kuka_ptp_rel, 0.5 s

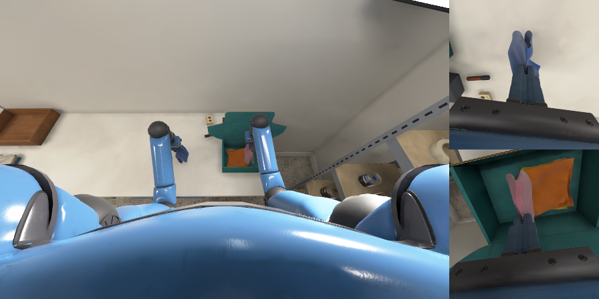R joints -9 11 99 0 -109 9, 493 -151 174, 2 0 -100, -1 100 0, 3. L joints 7 2 115 1 -109 -7, 459 258 206, 14 0 -99, 0 100 0, 3. Torso joints 831. Base. Head 0 63. Camera 93 0 916, 46 0 -89, 0 -100 0

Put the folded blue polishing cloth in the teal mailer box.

R: PTP_REL {A1 -0.83, A2 -0.02, A3 -3.39, A4 -1.40, A5 2.61, A6 0.44}
R: GRIP(0.0)
L: GRIP(0.0)
